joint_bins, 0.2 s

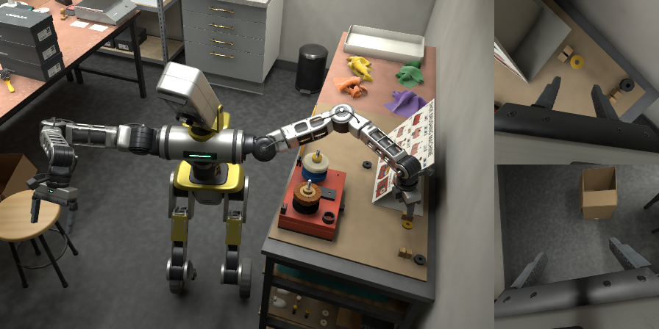R joints 145 80 -118 115 -97 86 47, 441 -399 222, 55 -15 -82, -26 -97 0, 110. L joints 38 118 -53 75 -81 81 69, 184 731 130, -9 25 -96, 97 24 -3, 55. Torso joints 338. Base. Camera 1230 200 1232, -74 -2 -67, -6 100 3

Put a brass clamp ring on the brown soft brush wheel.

128 128 128 128 128 128 128 255 110 112 136 105 123 134 176 133 128 128 128 128
